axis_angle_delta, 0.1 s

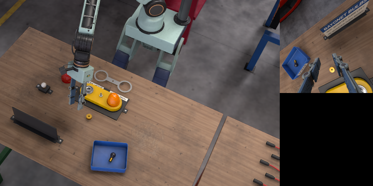R 653 -75 153, 43 9 -90, -27 -94 -23, 41. Camera 1472 436 1646, -55 -16 -82, -42 90 10

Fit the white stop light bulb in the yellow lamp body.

position: -1.7 -5.2 -0.1; rotation: 0.05 0.83 -0.56 6.2
